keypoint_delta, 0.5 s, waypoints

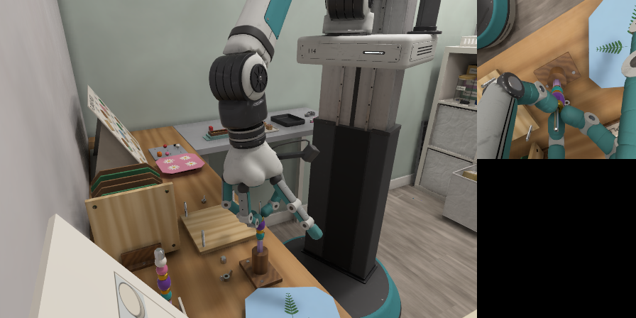R 32 315 474, 13 99 1, -85 12 -52, 8, tips 0 -11 133, 107 -35 135, 8 10 132, -7 9 132, -108 -35 134. Camera 444, -1 38 92, 100 2 0

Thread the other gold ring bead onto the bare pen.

R500500500532495519469504480t500467515i503499497m516522514r482524516l497500498
